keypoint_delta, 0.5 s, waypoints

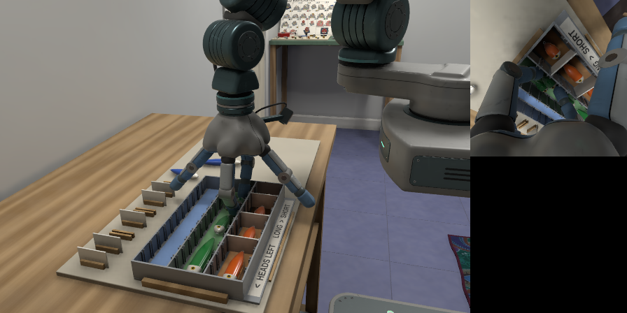R -5 336 599, 0 100 0, -31 0 -95, 33, tips 0 -26 157, 120 0 142, 0 26 157, -120 0 142. Base. Camera 370, -1 39 92, 100 4 0

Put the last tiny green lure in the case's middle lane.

R500503501502500504499500495t500497500i500500500m500503500r500500500 B500500500
